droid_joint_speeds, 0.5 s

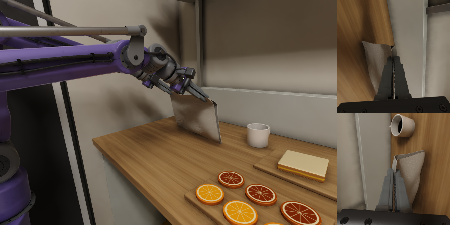R joints -52 45 81 -28 35 -63, 540 456 185, 64 48 -60, -48 -36 -80, 3. L joints 54 5 103 31 36 -121, 394 647 185, 64 48 -60, 48 36 80, 3. Torso joints 283. Camera 505 -206 310, -14 96 -25, 99 13 -7

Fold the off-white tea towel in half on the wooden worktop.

[-0.04, -0.46, 0.66, 0.10, 0.20, -0.05, 0.94, 0.08, -0.27, 0.37, -0.08, 0.22, 0.01, 1.00, 0.000]
